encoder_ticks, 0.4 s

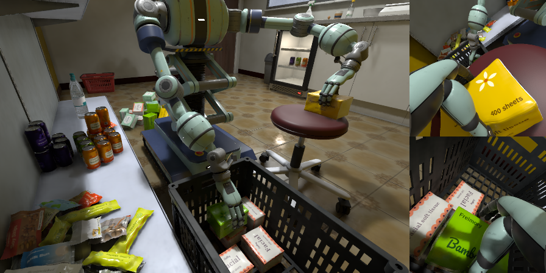R joints 39 5 -55 27 21 -29 39, 596 -143 141, -12 4 -99, 99 -3 -13, 96, tips 15 -16 121, 21 110 122, 4 111 123, -13 111 119. L joints 89 53 -111 60 141 -70 -98, 566 379 487, 0 -1 -100, 0 100 -1, 85, tips 16 13 122, 21 -86 125, 4 -86 126, -13 -86 122. Torso joints 16. Camera 1007 -505 731, -77 46 -45, 51 86 1
2490,2101,1421,2352,2283,1721,2492,96,15,-16,121,21,110,122,4,111,123,-13,111,119,3058,2646,781,2733,3647,1246,934,85,16,13,122,21,-86,125,4,-86,126,-13,-86,122,16

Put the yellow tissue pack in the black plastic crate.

2490,2100,1421,2352,2282,1721,2492,96,15,-17,121,21,110,122,4,111,123,-13,111,119,3059,2646,781,2733,3647,1246,935,59,15,-7,128,21,-74,125,4,-79,125,-13,-81,122,16
